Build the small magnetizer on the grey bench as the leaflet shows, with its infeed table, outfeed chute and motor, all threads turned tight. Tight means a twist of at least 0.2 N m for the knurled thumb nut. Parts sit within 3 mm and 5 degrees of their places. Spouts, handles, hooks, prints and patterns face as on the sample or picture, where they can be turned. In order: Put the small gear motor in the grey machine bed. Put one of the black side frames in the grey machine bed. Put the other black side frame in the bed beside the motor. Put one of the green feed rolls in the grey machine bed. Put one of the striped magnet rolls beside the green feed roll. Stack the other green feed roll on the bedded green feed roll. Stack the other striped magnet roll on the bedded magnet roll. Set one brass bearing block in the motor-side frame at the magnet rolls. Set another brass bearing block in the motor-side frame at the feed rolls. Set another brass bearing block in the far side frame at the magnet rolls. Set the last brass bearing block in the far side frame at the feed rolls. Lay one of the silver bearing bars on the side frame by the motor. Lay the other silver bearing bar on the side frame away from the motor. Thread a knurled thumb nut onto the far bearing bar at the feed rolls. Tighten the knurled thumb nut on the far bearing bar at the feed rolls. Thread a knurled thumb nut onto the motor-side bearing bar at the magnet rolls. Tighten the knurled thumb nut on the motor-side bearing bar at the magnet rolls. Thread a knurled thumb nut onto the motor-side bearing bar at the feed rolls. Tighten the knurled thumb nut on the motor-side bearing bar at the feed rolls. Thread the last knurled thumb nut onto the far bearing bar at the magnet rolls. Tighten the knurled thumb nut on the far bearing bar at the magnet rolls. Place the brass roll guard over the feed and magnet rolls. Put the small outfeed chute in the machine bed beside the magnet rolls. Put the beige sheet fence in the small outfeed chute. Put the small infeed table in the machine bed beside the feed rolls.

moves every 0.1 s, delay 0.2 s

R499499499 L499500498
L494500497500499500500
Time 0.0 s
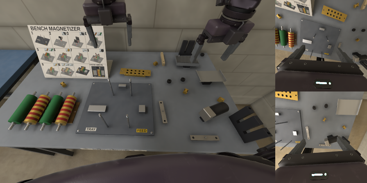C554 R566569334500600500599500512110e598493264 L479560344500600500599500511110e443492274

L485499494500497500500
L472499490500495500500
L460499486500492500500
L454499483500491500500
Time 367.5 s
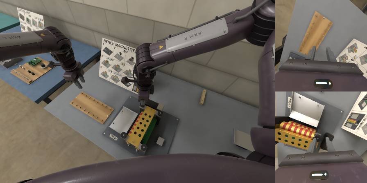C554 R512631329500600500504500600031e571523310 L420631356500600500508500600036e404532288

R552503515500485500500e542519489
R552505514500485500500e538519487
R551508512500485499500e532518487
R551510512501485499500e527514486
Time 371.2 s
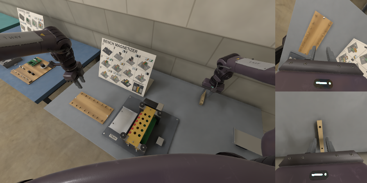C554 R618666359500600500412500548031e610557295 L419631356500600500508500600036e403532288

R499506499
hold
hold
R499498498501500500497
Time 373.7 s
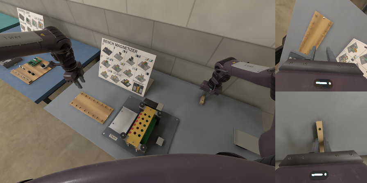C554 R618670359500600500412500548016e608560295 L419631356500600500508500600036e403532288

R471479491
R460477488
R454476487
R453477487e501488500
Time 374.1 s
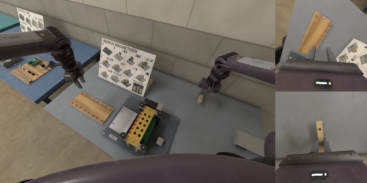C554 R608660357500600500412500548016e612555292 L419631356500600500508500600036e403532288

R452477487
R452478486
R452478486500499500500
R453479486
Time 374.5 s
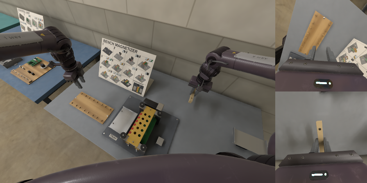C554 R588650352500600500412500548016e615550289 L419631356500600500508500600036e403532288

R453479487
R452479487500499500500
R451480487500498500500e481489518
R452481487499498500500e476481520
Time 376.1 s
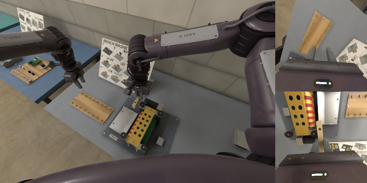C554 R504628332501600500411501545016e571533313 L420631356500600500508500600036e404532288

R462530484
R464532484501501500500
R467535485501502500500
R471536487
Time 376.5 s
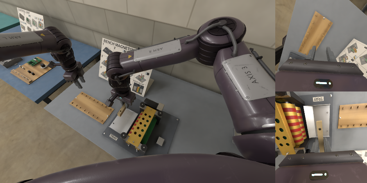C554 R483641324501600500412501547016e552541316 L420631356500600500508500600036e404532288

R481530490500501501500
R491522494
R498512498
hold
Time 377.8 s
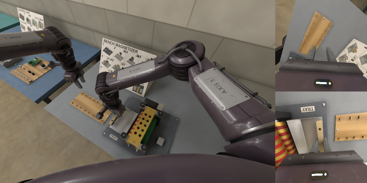C554 R472658320500600500413500549016e537554314 L420631356500600500508500600036e404532288

R501502498500501500500e495500500
R501505498
R500506498
R501505499
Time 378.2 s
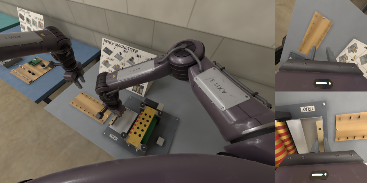C554 R472658319500600500413500550016e537554314 L420631356500600500508500600036e404532288

hold
hold
R501499499
hold
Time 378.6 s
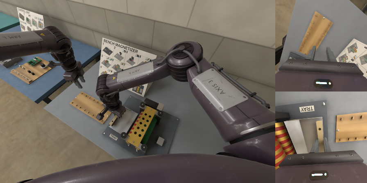C554 R472660319500600500413500550016e536555314 L420631356500600500508500600036e404532288

hold
R501502499
R501504499
R501505499
R501505499
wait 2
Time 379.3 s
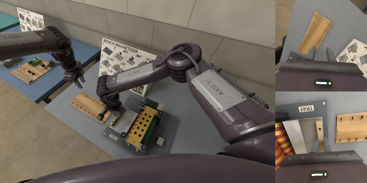C554 R472662319500600500414500550016e536556314 L420631356500600500508500600036e404532288

R501500499500500500511
hold
hold
hold
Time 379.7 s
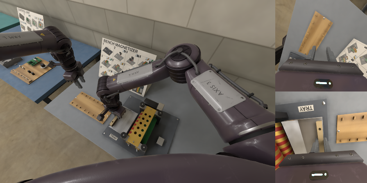C554 R472663319500600500414500550016e536556314 L420631356500600500508500600036e404532288

R501498499
R502489498
R503477499
R509466499
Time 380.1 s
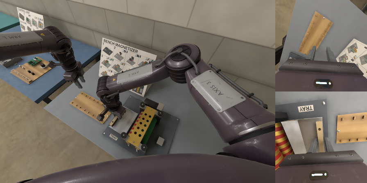C554 R472662319501600500413500550027e536556313 L420631356500600500508500600036e404532288

R517459498
R528458498500501500500
R537461498e538474503
R542465499e542473500
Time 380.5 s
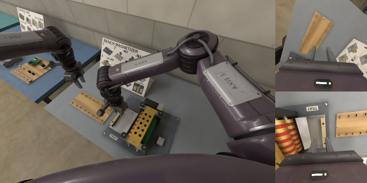C554 R477647319500600500414500550027e542548315 L420631356500600500508500600036e404532288

R545469500e541468495
R548474501499499500500e544473492
R550480503499498500500e546483490
R552488505500497500500e547489487
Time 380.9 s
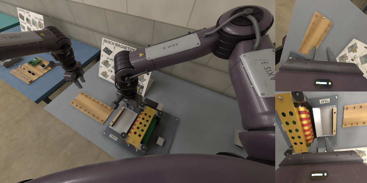C554 R495632319500600501414500551027e560535315 L420631356500600500508500600036e404532288

R554495506500497500500
R554502505500497499500
R552509504500497499500
R550516501500499500500
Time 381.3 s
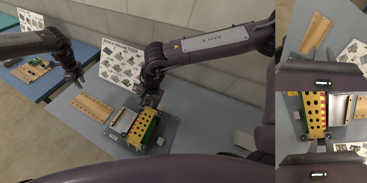C554 R518628322500600500412500547027e583530309 L420631356500600500508500600036e404532288

R548522497500501500500
R545528492500503499500
R541529490500504499500
R532524491500503500500e522520484
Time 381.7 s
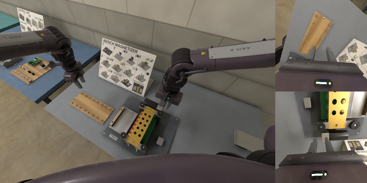C554 R539636322500600500412500547027e601534300 L420631356500600500508500600036e403532288

R521516494501502500500e517515487
R511508496
R503502498
hold
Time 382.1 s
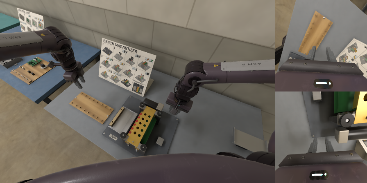C554 R552646319500600500414500550027e611542292 L419631356500600500508500600036e403532288

hold
hold
hold
hold
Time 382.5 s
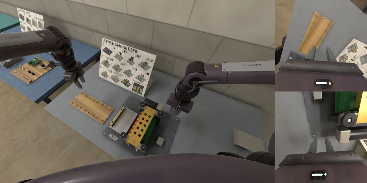C554 R552646319500600500414500550027e612543292 L420631356500600500508500600036e403532288

R499499499
hold
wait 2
B499501495
B496502481
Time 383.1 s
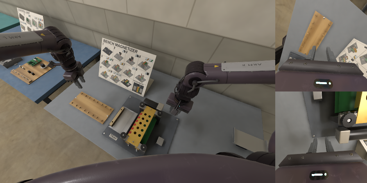C554 R552646319500600500414500550027e612543292 L420631356500600500508500600036e403532288

B492504463
B489506450
B488506446
B489505451
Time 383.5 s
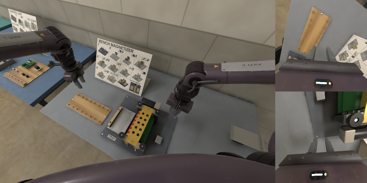C554 R552646318501600500414500550027e614543289 L420631356500600500508500600036e405532288

B492504465
B497502484
hold
hold
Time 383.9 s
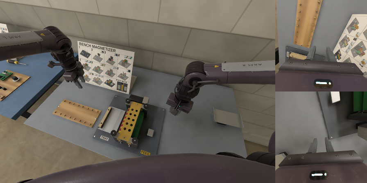C554 R552646319500600501414500550027e611543293 L419631357500600500508500600036e403532289

hold
hold
hold
hold
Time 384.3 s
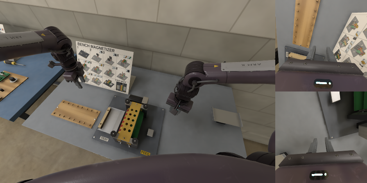C554 R552646318500600500414500550027e612543291 L420631356500600500508500600036e404532288

hold
hold
R507498499500503500540
R516497498500507500540
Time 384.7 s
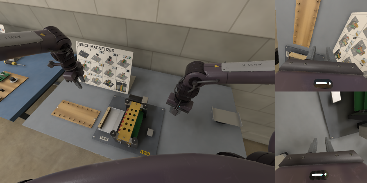C554 R552646319500600501414500550027e612543292 L419631357500600500508500600036e403532288

R527495498500512500540
R535494498500516500540
R538493498500517500540
R539494499500517500540
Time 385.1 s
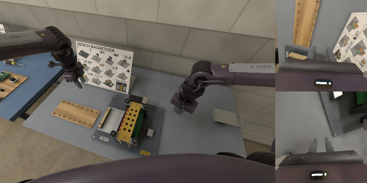C554 R559645318500600500419500559027e617544286 L420631356500600500508500600036e403532288

R539494499500518500540
R538493499500518500540
R538493498500518500540
R539494498500518499540
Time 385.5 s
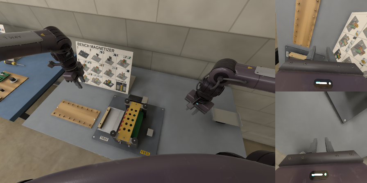C554 R576642318500600500438500578031e626548270 L419631357500600500508500600036e403532288

R539494499500517499540
R539495499500517499530
R538495498500518500500
R538496498500518500500
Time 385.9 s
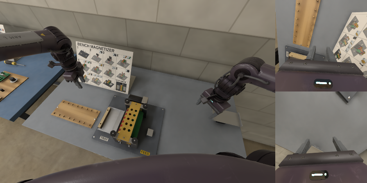C554 R593640318500600500461500592088e630552257 L419631357500600500508500600036e403532288

R538497499500517499500
R538500498500517499500
R537503499500518500500
R536507498500518500500
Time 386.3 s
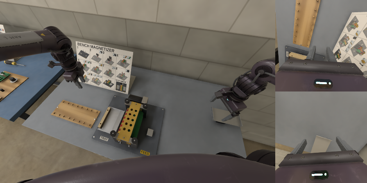C554 R610639318500600500488500599104e631555249 L419631357500600500508500600036e403532288

R533513499500517499500
R528518499500516499500
R519520499501512499500
R510518498501507500500
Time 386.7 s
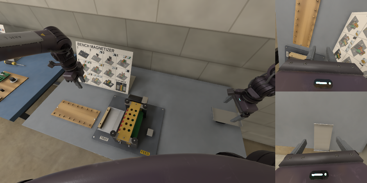C554 R627642318500600500515501599104e631556247 L419631357500600500508500600036e403532289

R503510498500503500500
hold
hold
hold
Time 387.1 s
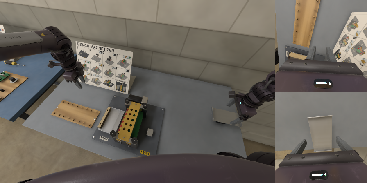C554 R632650317500600500527500596104e631556248 L419631357500600500508500600036e403532288

hold
R499505500
R499513500
R499520500
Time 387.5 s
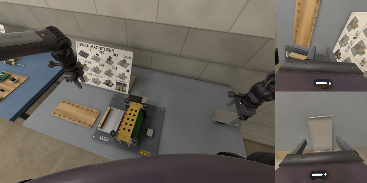C554 R632650317500600500527500596104e631556248 L419631357500600500508500600036e403532288

R499523500
R499519500
R499513499
R499506498 L499499498
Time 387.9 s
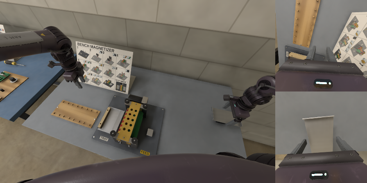C554 R632660318500600499527501596104e631555252 L419631357500600500508500600036e403532288

hold
hold
R499498499501500500460
R499499499501500500460
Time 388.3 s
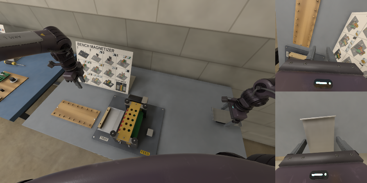C554 R632662318500600500527500596104e630555254 L419631357500600500508500600036e403532288

R499499499500500500460
hold
R499499499500500500460
R500499499500500500490
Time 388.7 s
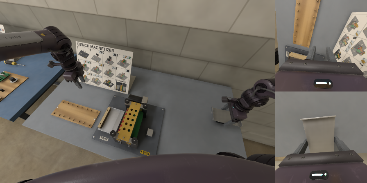C554 R632662318500600500527500596088e630555254 L419631357500600500508500600036e403532288

R500499499500500500490
R500499499500500499490
hold
hold
R499499499500500500500
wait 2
R499488499
